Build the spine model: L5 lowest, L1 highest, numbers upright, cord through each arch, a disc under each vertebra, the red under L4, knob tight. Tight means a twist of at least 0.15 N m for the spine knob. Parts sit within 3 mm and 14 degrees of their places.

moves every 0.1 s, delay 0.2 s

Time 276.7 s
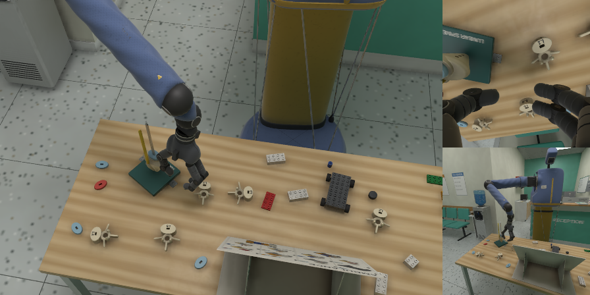C556 R460822439485596477586501449052t500462662i515536663m485537663e399678512

R482512451496477500500e502503496
R484511458495480500500e504504494
R487512468496485500500e504508495
R491514477496489500500e505510494
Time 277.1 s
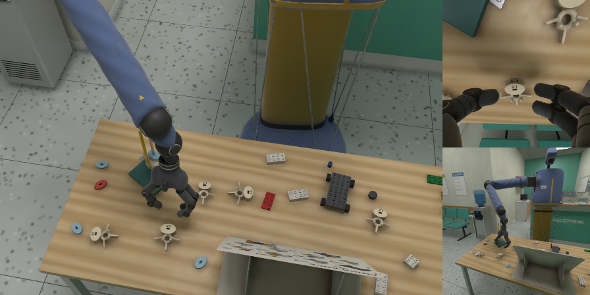C556 R453829416494595470598500481052t500462662i515536663m485536663e401680508

R496513488497494500500e505510494
R498509495
R500505501499499500500
R500501502
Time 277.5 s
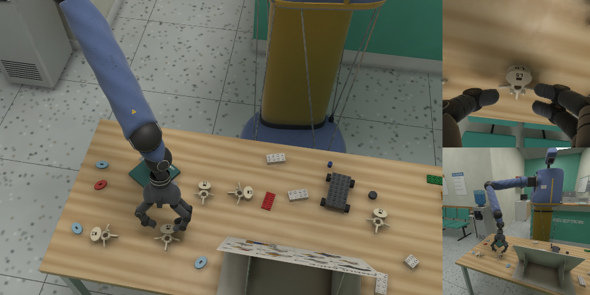C556 R450835407498594466600500494052t500462662i515536663m485536663e403682505

hold
hold
R501503502500501500500
R502508503500502501500
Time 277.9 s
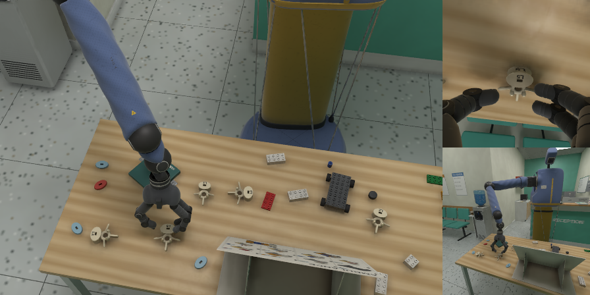C556 R450836407499594465600500495052t500462662i515536663m485536663e403683505

R502512503
R502513502500501500500
R501513502
R501512502
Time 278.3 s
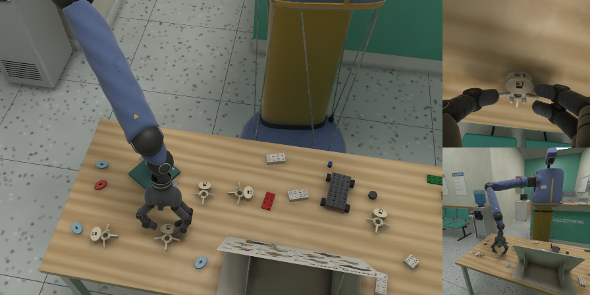C556 R450840408497594466600500493052t500462662i515536663m485536663e404685504

R501509501
R501506501t500504497i500496497m500496497
R501503501t500511497i500489497m500489497
Rt500502499i500499500m500499500
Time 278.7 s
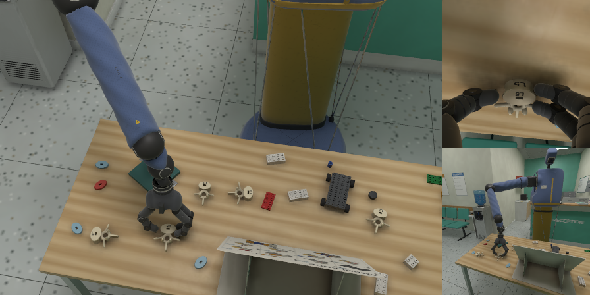C556 R450846408498594466600500493051t500462662i515536663m485536663e406689503

R501499501t500498500i500500499m500500499
Ri500497498m500498498
Rt500502499i500494497m500494497
Rt500506499i500493498m500492498
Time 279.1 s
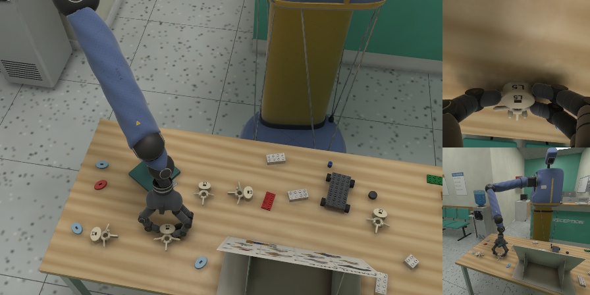C556 R450847408498594466600500493045t500465660i515533661m485532661e406690503

R501497500i500494498
R501492501t500506498m500495499
R501486502t500508496i500492498m500493498e498493501
R500476505500501500500e494488506
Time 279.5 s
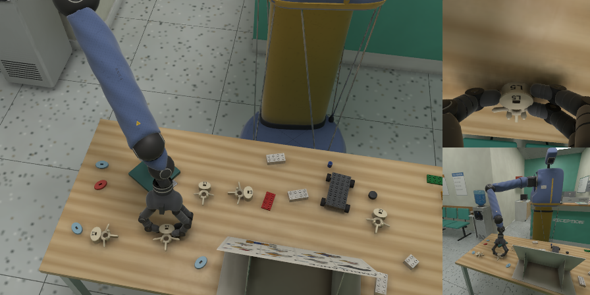C556 R450846408498594466600500493040t500466660i515530660m485528660e406690503

R498465508500502500500i500492498e490483512
R496454516501504500500e484478522
R495447524501505500500e481475529
R493444530501506500500
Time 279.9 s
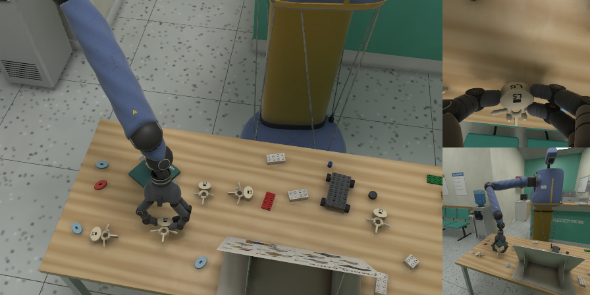C556 R449835411497594466600500491039t500467658i515529660m485527660e403684506

R492444533501508500500
R492443533502510500500
R492443534502510500500e485479537
R492443533502512500500
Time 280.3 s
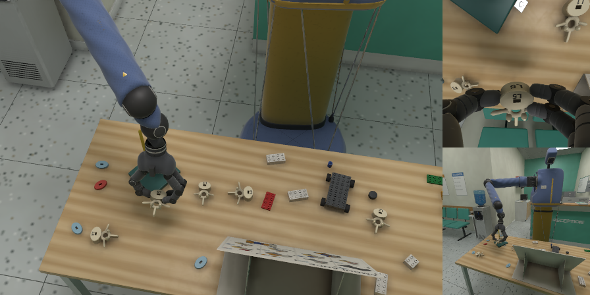C556 R446814422494594466598500482039t500467658i515529660m485527660e393674522

R493445535502513501500
R493447538502515501500
R494449541501517501500
R494457544501519501500
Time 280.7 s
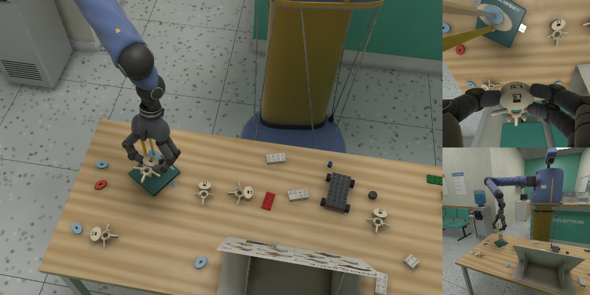C556 R442791436489594468594499466039t500467658i515529660m485527660e387666539

R493467546501519501500
R493480541501516501500
R495490535501513501500
R497498524501509501500
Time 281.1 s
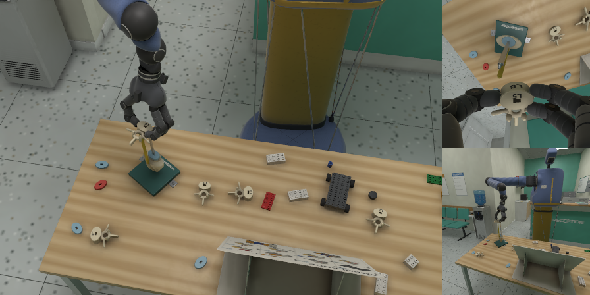C556 R438772457481594472581499441039t500467658i515529660m485527660e384664554

R499502514501505501500
R500502506
R501500503501501501500
hold
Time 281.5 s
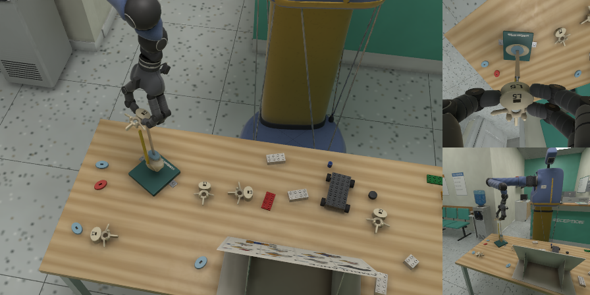C556 R437771466477594474574500432039t500467658i515529660m485527660e383665560

hold
hold
R503499502500501499500
R504501503499502497500
R505501504499502496500t500507498i500491497
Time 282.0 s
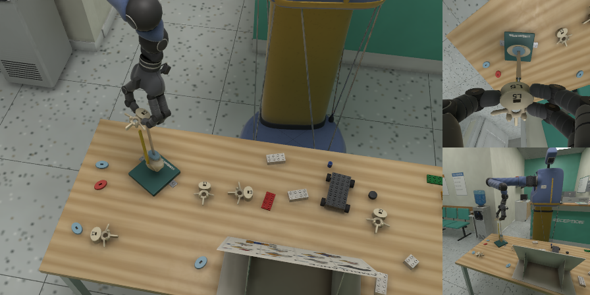C556 R437772466476594475573501432039t500467658i515529660m485527660e383665559

R505501505499502497500
R504501505499502497500
R504502504499502497500
R504502504499502497500
